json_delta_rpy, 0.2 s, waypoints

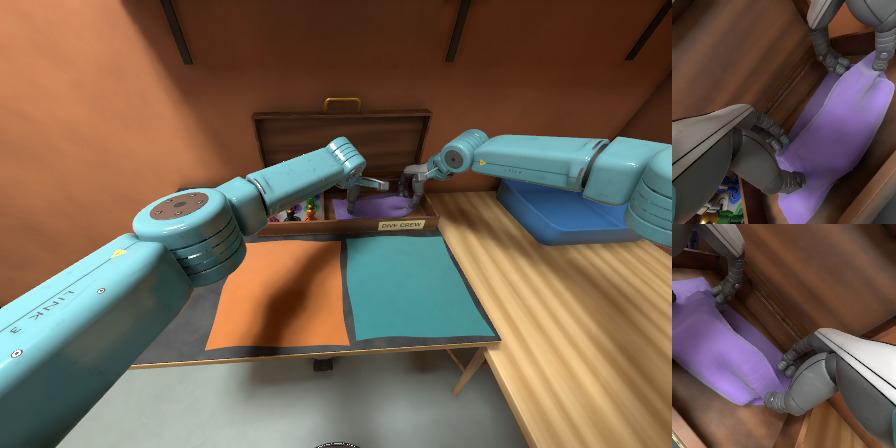R 703 -240 33, 1 4 -100, 98 21 2, 34, tips 15 22 125, 21 71 125, 4 72 125. L 694 -76 31, 6 -1 -100, -98 20 -6, 45, tips 15 -17 124, 21 -76 126, 4 -77 125. Base. Head -3 43. Camera 185 -4 426, 73 -4 -68, -5 -100 0

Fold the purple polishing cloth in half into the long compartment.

{"right": {"position": {"x": 0.0, "y": 0.0, "z": -5.0}, "grip": 0.36, "thumb": {"thumb_x": -0.2, "thumb_y": -0.2, "thumb_z": -0.8}, "index": {"index_x": 0.0, "index_y": -0.1, "index_z": 0.0}, "middle": {"middle_x": 0.0, "middle_y": 0.1, "middle_z": 0.4}}, "left": {"position": {"x": 0.0, "y": 0.0, "z": -6.0}, "grip": 0.47, "thumb": {"thumb_x": 0.1, "thumb_y": 0.3, "thumb_z": 0.0}, "index": {"index_x": 0.0, "index_y": -0.1, "index_z": 0.0}, "middle": {"middle_x": 0.0, "middle_y": -0.1, "middle_z": 0.0}}, "base": {"forward": 0.0, "left": 0.1, "turn_left": 0.0}, "head": {"pan": 0.0, "tilt": -0.1}}
